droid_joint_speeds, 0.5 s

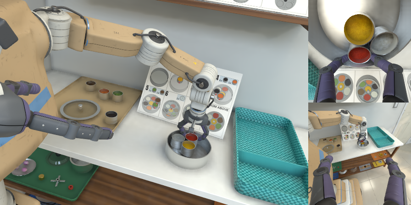R joints 88 38 -37 142 -69 8 -137, 279 -28 457, 18 86 -47, 96 -25 -8, 126, tips 0 -74 146, 0 74 147. L joints 80 43 -107 44 -68 -4 95, 436 568 46, 0 27 -96, -100 -1 0, 48, tips 0 33 146, 0 -32 146. Torso joints 590. Base. Camera 473 -286 659, -21 84 -50, 94 31 12

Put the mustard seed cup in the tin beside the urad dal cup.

[0.00, 0.00, 0.00, 0.00, 0.00, 0.00, 0.00, 0.00, 0.000, 0.000, 0.000, 0.000, 0.000, 0.000, 0.18, 0.19, 0.07, 0.33, -0.20, -0.09, 0.04, 0.55, 0.000, 0.007, 0.000, 0.000, -0.005, 0.000, 0.000, 0.000, 0.000, 0.000]
